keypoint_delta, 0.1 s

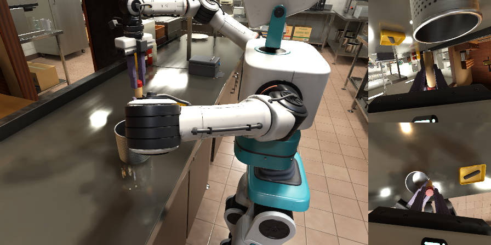R -162 338 824, 0 100 0, 60 0 80, 28. L -163 404 823, -40 23 89, -91 -1 -40, 26. Base. Camera 620, 1 52 85, 100 -2 0

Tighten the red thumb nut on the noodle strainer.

R499500500513500526485500475 L501505500523505509475505488 B500500500
